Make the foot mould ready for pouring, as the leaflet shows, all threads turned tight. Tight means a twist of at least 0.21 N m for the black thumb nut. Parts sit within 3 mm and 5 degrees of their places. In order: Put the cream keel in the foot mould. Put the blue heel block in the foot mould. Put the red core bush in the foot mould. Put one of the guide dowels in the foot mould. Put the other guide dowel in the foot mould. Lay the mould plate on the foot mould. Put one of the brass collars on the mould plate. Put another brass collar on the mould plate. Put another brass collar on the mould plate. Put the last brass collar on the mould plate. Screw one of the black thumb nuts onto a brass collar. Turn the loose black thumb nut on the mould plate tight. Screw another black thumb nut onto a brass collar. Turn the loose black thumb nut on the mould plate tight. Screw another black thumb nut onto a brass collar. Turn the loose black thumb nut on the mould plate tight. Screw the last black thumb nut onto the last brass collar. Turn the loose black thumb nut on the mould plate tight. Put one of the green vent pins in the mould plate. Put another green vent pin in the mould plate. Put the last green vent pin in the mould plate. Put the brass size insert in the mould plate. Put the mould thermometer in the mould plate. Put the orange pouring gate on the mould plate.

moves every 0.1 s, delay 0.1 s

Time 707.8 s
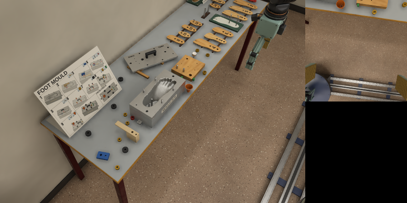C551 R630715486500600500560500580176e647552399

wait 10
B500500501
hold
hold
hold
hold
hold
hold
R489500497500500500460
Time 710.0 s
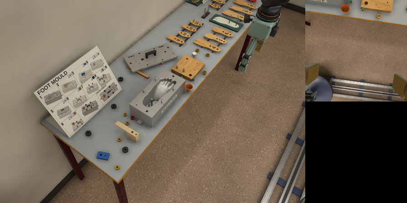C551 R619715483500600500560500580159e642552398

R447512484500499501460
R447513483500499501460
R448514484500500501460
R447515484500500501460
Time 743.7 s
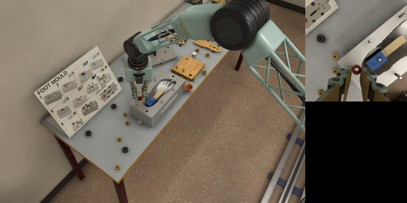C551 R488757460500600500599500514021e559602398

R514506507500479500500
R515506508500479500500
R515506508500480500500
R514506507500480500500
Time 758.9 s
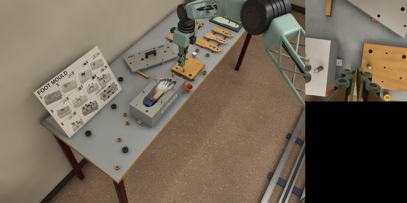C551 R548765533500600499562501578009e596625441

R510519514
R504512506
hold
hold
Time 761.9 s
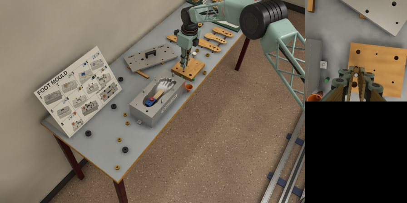C551 R553771539500600501562499578010e598631445

R486451478
R481457470499501499500
R477466463
R473475458
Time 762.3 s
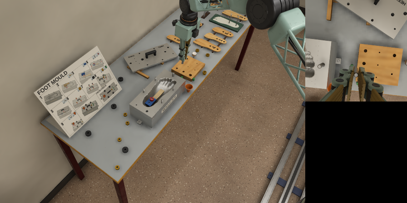C551 R548751531499600502562499578010e597614436

R471483455
R469489453
R469495452
R469499452
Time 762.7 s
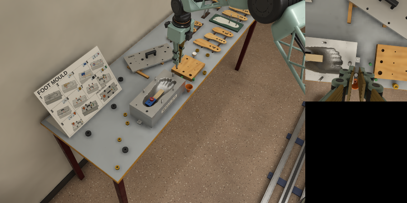C551 R536743513500600502563499578010e591601424

R469503452
R469504453
R469507453
R469507453498501500500
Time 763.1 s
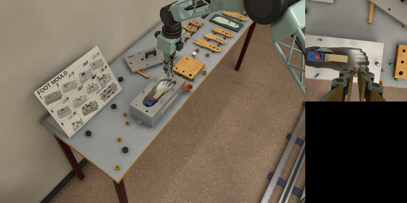C551 R524744493500600502563498578010e583594414

R470507452
R470509453
R470510453
R470511453499500501500
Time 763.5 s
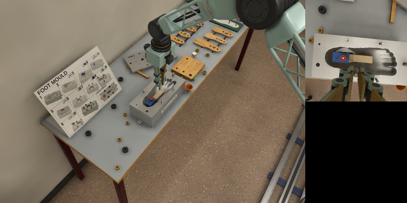C551 R511747474501600501563499577010e575591404

R471512455
R474515460
R479516468
R486517478
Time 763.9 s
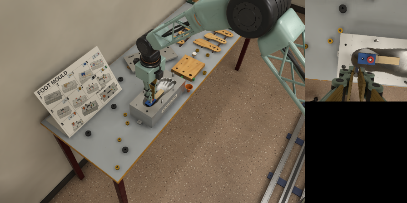C551 R500752456501600501564499577010e566591395

R493512488
R498507496
R500501500
hold
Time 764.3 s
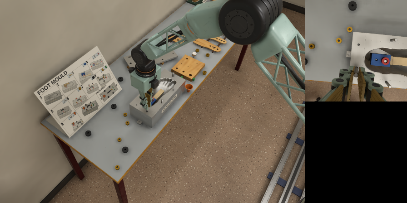C551 R496757449500600500563499577010e562593393

hold
R500500500
R500501500
R500502500
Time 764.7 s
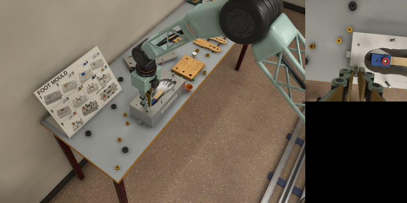C551 R496757449500600500563500577010e563593393

R500503500
R500505500
R500506500
R500506500
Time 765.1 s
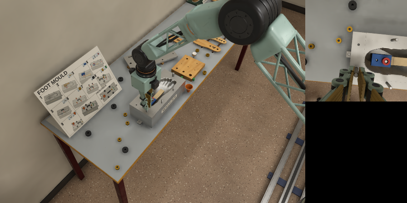C551 R496759449500600500563500577010e562594393

R500507500
R500507500
R500506500
hold
R500506500
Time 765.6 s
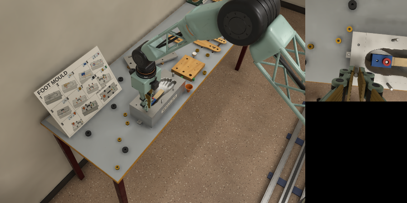C551 R496760449500600500563500577010e562595394

hold
hold
R501503500
R501501500500500500510
R500500500
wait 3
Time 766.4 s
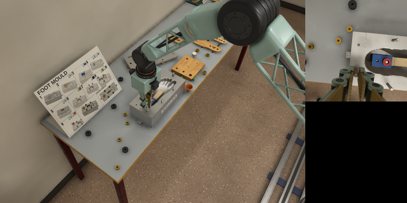C551 R496760449500600500563500577011e562595394

hold
R500499500
R500497500
R500493500
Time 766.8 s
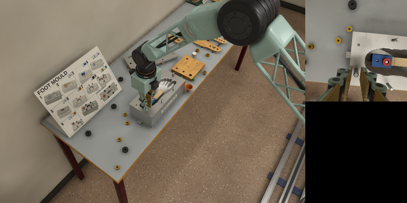C551 R496760449500600500563500577021e562595394

R500490500
R500489500
R500491500
R500494500
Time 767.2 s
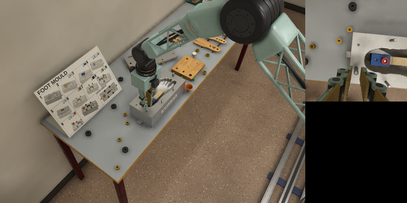C551 R496757449500600500563500577021e563593393

hold
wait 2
R500500500500500500479
hold
hold
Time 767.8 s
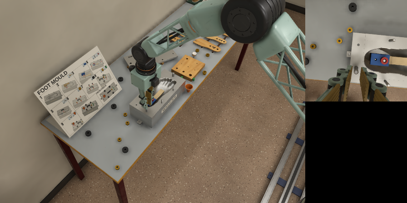C551 R496755449500600500563500577021e563592393

hold
hold
hold
R500501500
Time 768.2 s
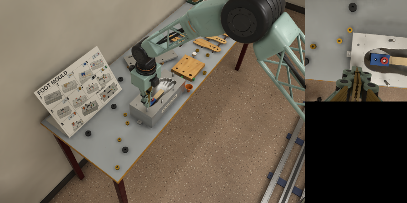C551 R496755449500600500563500577000e563592393

R500503500
R500505500
R500507500
R500508500
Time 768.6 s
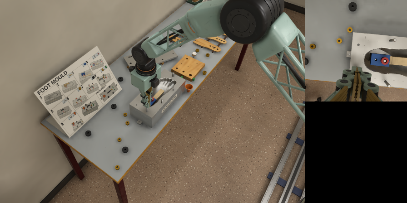C551 R496756449500600500563500577000e563592393

R500509500
R501513499
R501516499
R501515499
